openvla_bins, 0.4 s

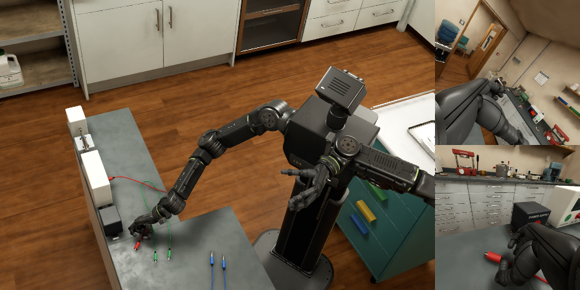R -298 356 1863, -23 94 25, -95 -28 16, 14, tips 14 21 90, 14 58 91, 5 37 62, -8 34 55, -18 33 50. L 184 109 1269, -99 15 1, -11 -75 65, 81, tips 13 10 103, 18 -89 104, 3 -90 105, -11 -90 102, -24 -88 86. Base. Camera 1670, 7 -66 -74

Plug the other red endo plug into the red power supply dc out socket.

124 145 134 128 128 128 23 128 129 128 129 123 128 128 128 128 128 128 128 128 128 128 128 129 128 128 128 128 255 128 128 128 128 128 128 128 128 128 128 128 128 128 128 128 128 128 128
